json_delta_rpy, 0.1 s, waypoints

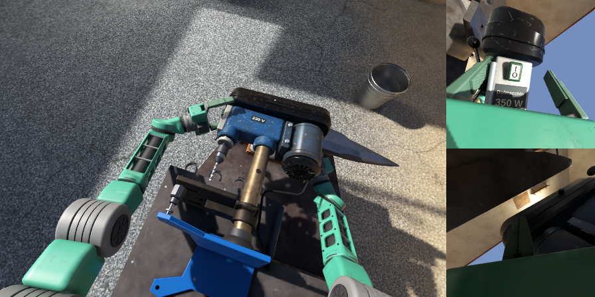R 662 -196 737, 88 47 -3, -47 88 11, 0. L 656 99 837, 55 -83 -1, 14 8 99, 104. Base. Camera 255 15 1490, 36 10 -93, 26 -96 0

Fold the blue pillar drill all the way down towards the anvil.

{"right": {"position": {"x": -2.6, "y": -0.4, "z": -4.9}, "rotation": {"roll": -0.1, "pitch": 0.3, "yaw": 0.1}}, "left": {"position": {"x": -1.8, "y": -0.9, "z": -5.3}, "rotation": {"roll": -0.6, "pitch": -0.5, "yaw": 0.4}}, "base": {"forward": 0.1, "left": 0.0, "turn_left": 0.0}}
